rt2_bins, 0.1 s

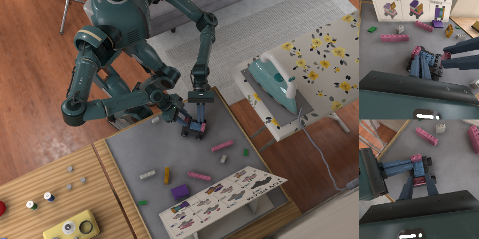R 496 -235 86, 62 17 -77, 27 -96 0, 31. L 544 -191 62, 46 -77 -45, -86 -51 0, 3. Base. Camera 779 -800 1391, -21 38 -90, 86 51 1

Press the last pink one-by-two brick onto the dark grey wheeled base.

0 127 127 124 128 128 128 255 128 128 128 128 128 128 240 128 128 128
